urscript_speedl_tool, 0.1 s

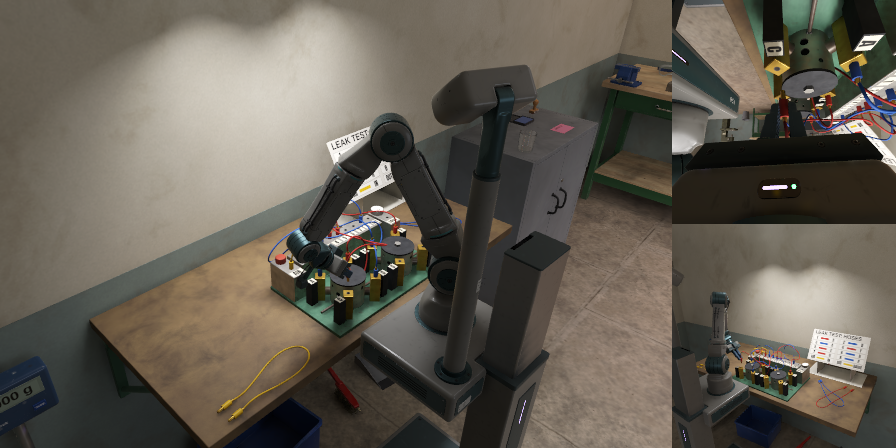R 38 919 1253, 50 72 49, -72 3 70, 12. Base. Camera 1094, 1 52 86, 100 -1 0

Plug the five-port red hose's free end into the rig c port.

speedl(in_tool([0.044, -0.005, 0.036, -0.02, -0.01, 0.03]), a=5)
rq_move(255)
set_base([0.000, 0.000, 0.00])
